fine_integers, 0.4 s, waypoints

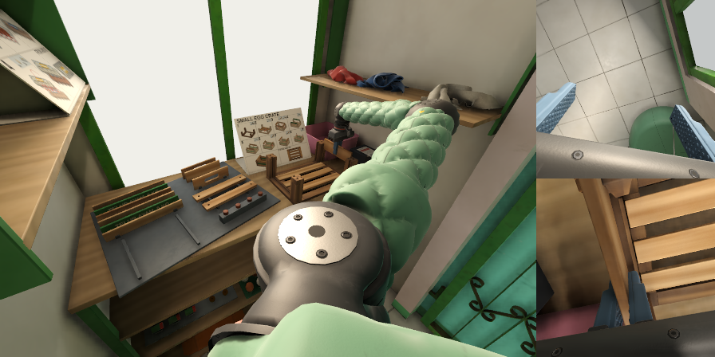R 67 -1182 124, 0 0 -100, 68 74 0, 8. L 456 466 51, 6 17 -98, 25 -96 -15, 110. Base. Head -72 34. Camera 80 -87 660, 26 -78 -56, -95 -31 0
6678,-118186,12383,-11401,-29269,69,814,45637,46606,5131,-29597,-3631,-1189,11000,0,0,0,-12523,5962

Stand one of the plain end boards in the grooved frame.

6678,-118186,6383,-11359,-29106,774,0,45658,46595,5119,-29618,-3630,-1187,11000,4,-1,9,-12516,5963
